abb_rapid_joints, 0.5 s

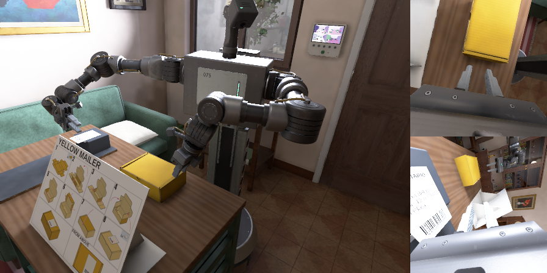R joints 95 86 -131 74 8 85 -27, 429 -520 162, 24 94 -23, 6 23 97, 24. L joints 94 16 -89 102 -68 9 77, 493 15 136, -9 -41 -91, -98 21 0, 30. Torso joints 705. Base. Camera 1102 347 629, -83 -33 -46, -39 92 4
T_ROB_R: MoveAbsJ [94.8,86.5,-130.8,73.6,7.9,85.1,-26.7], vmax, fine, tool0;
T_ROB_R: g_MoveTo 23.9;
T_ROB_L: MoveAbsJ [93.5,15.8,-89.0,102.1,-68.1,9.1,76.6], vmax, fine, tool0;
T_ROB_L: g_MoveTo 30.5;
Set_torso [704.6];
Set_base [0.0,0.0,0.0];

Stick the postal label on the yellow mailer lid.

T_ROB_R: MoveAbsJ [72.4,80.0,-113.9,46.5,1.2,102.3,-37.5], vmax, fine, tool0;
T_ROB_L: MoveAbsJ [93.5,15.9,-89.0,102.3,-68.1,9.1,76.7], vmax, fine, tool0;
Set_base [-0.1,0.0,0.0];
